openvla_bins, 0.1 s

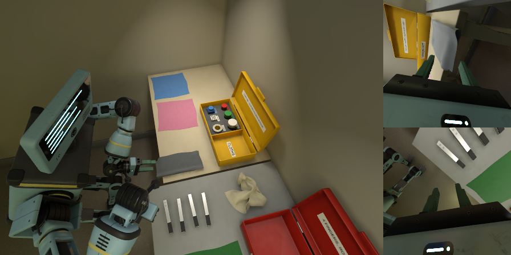R -169 327 750, 2 60 80, 92 30 -25, 40. L -211 206 1077, 91 3 42, -34 64 69, 60. Base. Camera 1793, -3 -60 -80

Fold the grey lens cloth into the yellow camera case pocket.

128 128 128 128 128 128 92 130 130 129 128 128 128 146 128 128 128
